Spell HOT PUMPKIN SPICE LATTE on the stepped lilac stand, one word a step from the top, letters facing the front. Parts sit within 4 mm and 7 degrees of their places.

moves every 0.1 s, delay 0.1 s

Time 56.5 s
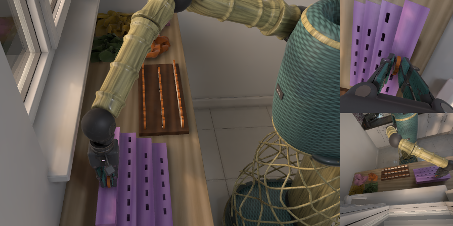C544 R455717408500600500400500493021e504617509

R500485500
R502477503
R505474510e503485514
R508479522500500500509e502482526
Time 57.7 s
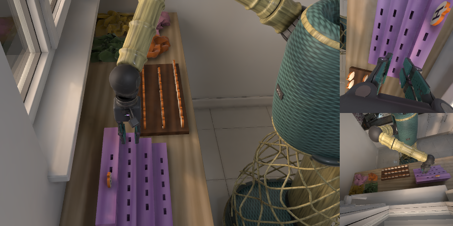C544 R470709447499600499400499493030e509598545

R518507551e510493544
R518507551e511494544
R518508551e513495543
R518507550e515496543
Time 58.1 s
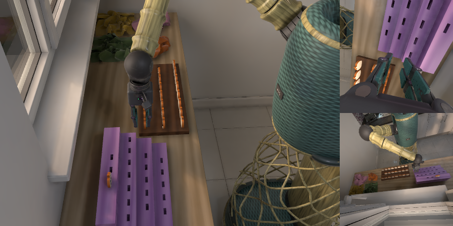C544 R478712469499600499400499493030e514595565

R518507550e516498544
R518507551e517499544
R519507550e519500544
R519507550e521502543
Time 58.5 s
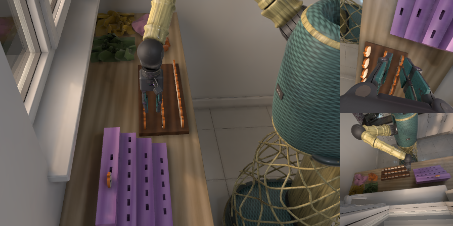C544 R486715491499600500400499493030e521594584

R518507550e523503544
R517507550e524505544
R518507550501499499500e526507544
R518507550e529509545
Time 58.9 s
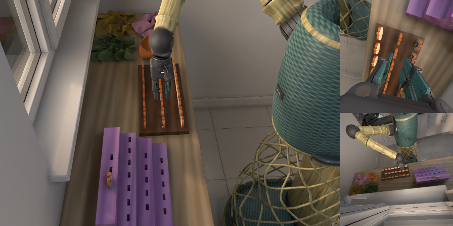C544 R493718510499600499400499493030e532595604

R518507550e531511545
R518507549e533513545
R518508549e536516545
R516511548e536519542
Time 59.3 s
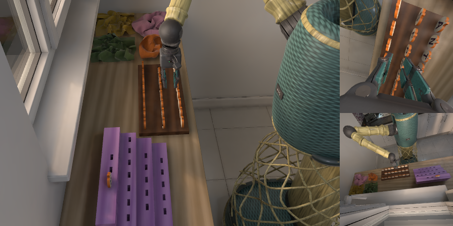C544 R502722534500600499400500492030e546600624

R515514545e534521538
R512516535
R508517521
R503513510
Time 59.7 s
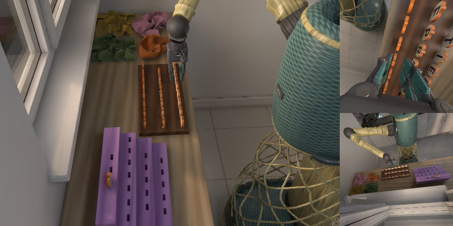C544 R508728552500600499400500492030e560609641

R500507503
R500502500500500500500
R500500500
hold
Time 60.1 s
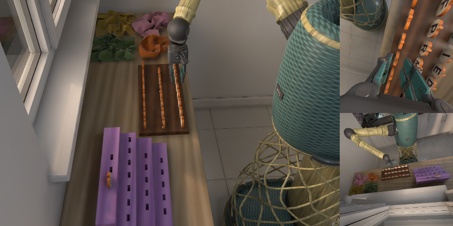C544 R509731553500600500400500492030e561611642

hold
hold
hold
R501509499
R501518499e490507497
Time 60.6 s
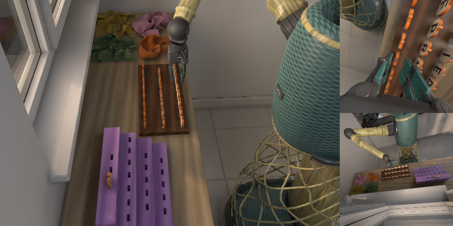C544 R509731553500600500400500492030e561611642

R500522499e488509497
R500522499e488508496
R501517499e490506496
R501510499
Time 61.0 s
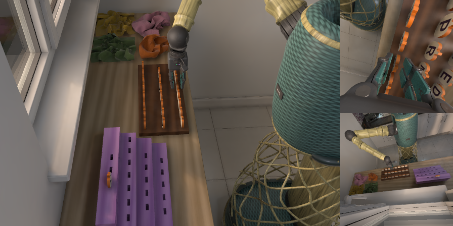C544 R509740553500600500400500492030e556614640

hold
hold
R500500500500500500470
hold
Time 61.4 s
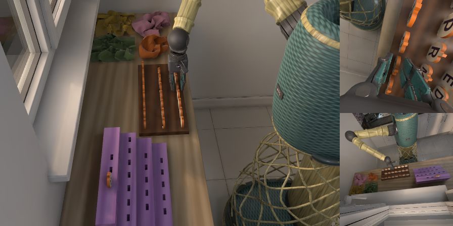C544 R509742553500600500400500492030e555615640

hold
hold
hold
hold
R500498499
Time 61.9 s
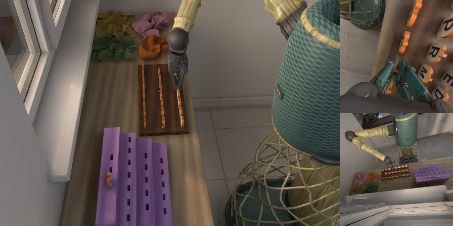C544 R509743553500600500400500492007e555615640

R500492499
R500484499
R498473494e509490501
R496465487e506484496
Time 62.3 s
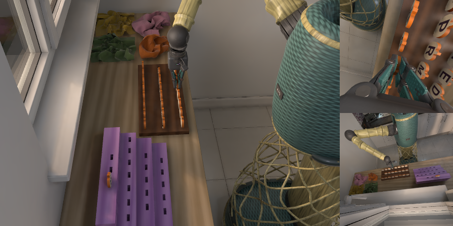C544 R509738553500600500400500492007e556614640

R490464474e492477482
R485470462e477474469
R482479454e467476460
R480485451e465481457
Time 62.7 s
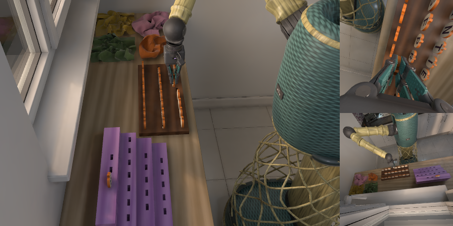C544 R505725543500600500400500492007e553605633

R480489450e465485455
R479492450e467488455
R479493450e469491455
R480493450e471494456
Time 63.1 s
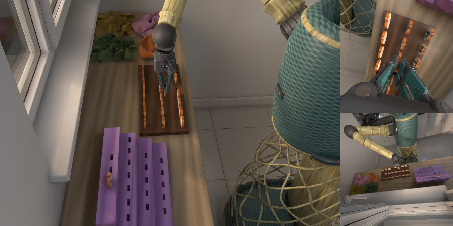C544 R495719519501600500400501492007e538597614

R480492450499501501500e474495456
R479492450e476497456
R479493450e477499456
R479493450e479500456
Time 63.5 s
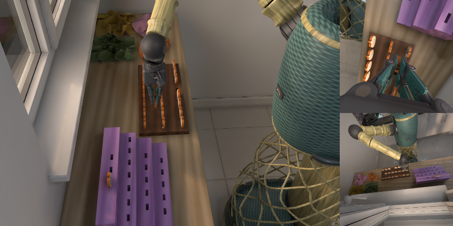C544 R487716500500600500400500492007e526594594

R479493450e481502456
R479492450e482504457
R480492450e483505457
R480493450e485505456
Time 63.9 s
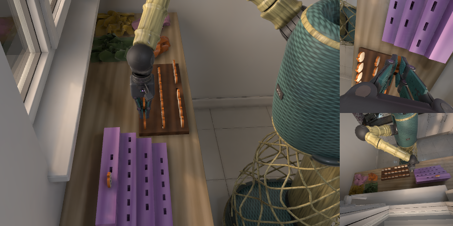C544 R477713476500600500400500492007e517595575

R480493451e487507456
R479492450e488508456
R479493450e489509456
R480493450e490510456
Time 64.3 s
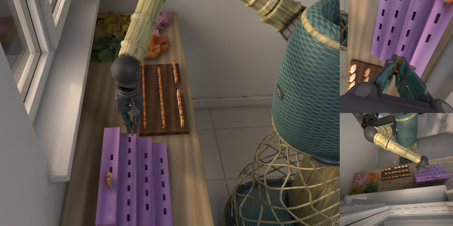C544 R469710457501600500400501493007e511598556

R480494450e491512455
R480494451e493514455
R481499453500500501500e494517456
R482503458e495517459
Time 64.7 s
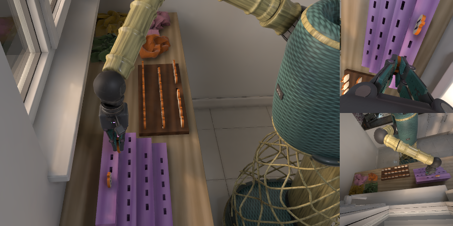C544 R459707433501600500400501493007e507603536

R487508470e496515470
R492511483e497512482
R497510494e498507493
R499506499e498504498
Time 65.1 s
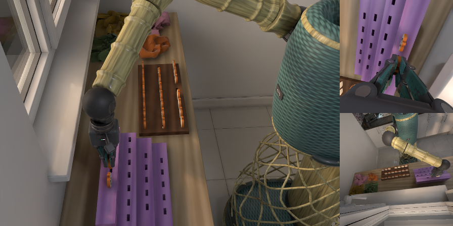C544 R454711421500600500400500493007e505610522

hold
R500502500
hold
hold
